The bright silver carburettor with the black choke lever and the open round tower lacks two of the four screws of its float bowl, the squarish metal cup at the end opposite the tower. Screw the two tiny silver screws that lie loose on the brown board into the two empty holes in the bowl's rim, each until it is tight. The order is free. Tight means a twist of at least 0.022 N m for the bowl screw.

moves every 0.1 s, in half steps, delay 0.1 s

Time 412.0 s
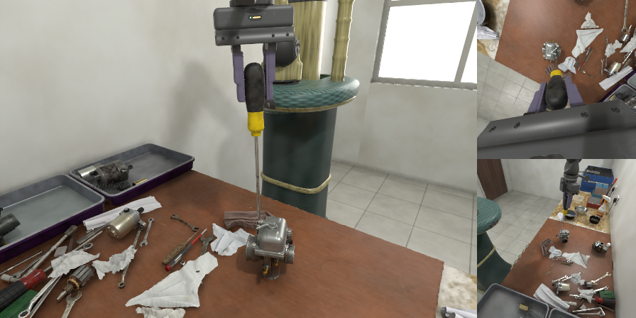C524 R505526366503600499400503496033e507440440

R505500497503574501500
R506500499503574501500
R502500499502574499500
R502500499502574499500
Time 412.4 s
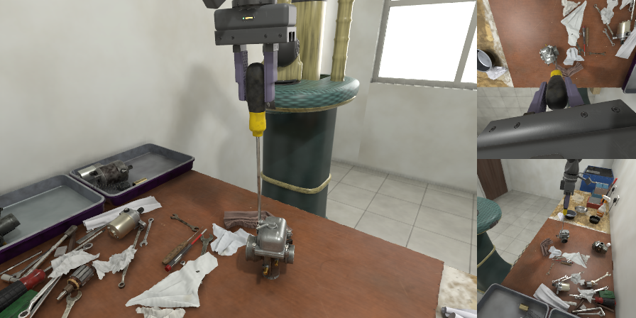C524 R506526365502600500413502550033e512439438

R500500500502574499500
R500500500502572499500
R499500498502574499500
R499500498502574499500
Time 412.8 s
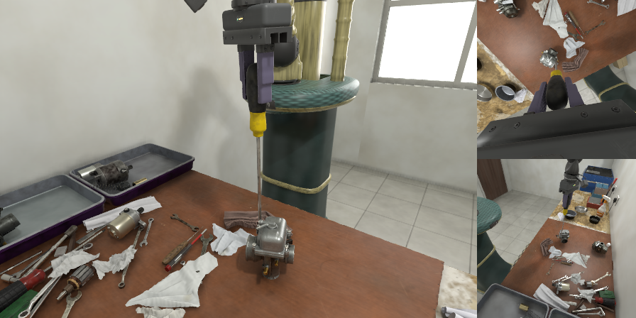C524 R506526365503600500453501588033e516439437

R502502504500574500500
R504502500501574502500
R503500496503574501500
R502500499502574499500
